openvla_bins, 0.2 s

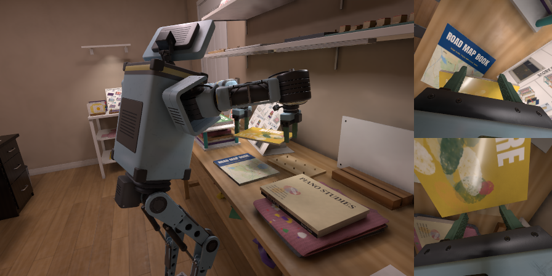R 386 -2 1085, 10 96 28, 69 -27 67, 70. L 189 -45 1271, 4 94 34, 69 -28 67, 70. Base. Camera 535, -7 -95 -31

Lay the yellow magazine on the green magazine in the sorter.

128 128 128 128 128 128 162 128 128 128 128 128 128 163 126 144 142
